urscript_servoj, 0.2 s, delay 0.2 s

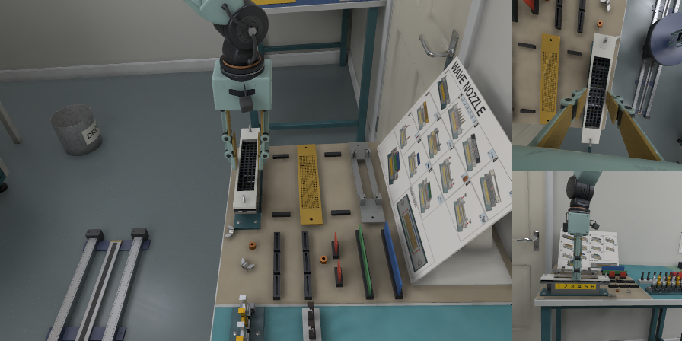R joints -31 52 89 2 42 -61, 757 445 93, -6 0 -100, -100 0 6, 49. Torso joints 223. Camera 868 -335 766, -9 73 -67, 100 4 -9
servoj([-0.5384, 0.9029, 1.5570, 0.0414, 0.7321, -1.0634])
rq_move(184)
set_torso([0.223])

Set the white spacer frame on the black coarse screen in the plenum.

servoj([-0.5385, 0.9063, 1.5599, 0.0415, 0.7225, -1.0636])
rq_move(198)
